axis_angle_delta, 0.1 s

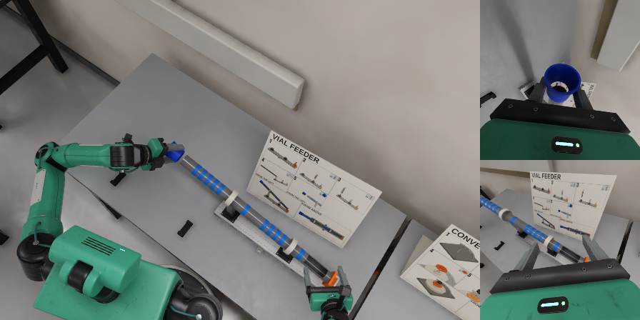R 296 -545 287, 80 29 -53, 34 -94 -1, 90. L 531 19 245, 55 -54 -64, 51 -38 77, 52. Base. Camera 17 -361 1517, 40 12 -91, 31 -95 1

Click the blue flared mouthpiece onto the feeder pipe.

right position: 0.0 0.0 0.0
left position: -0.1 -0.3 0.0; gripper: 4.2
base: 0.0 0.0 0.0
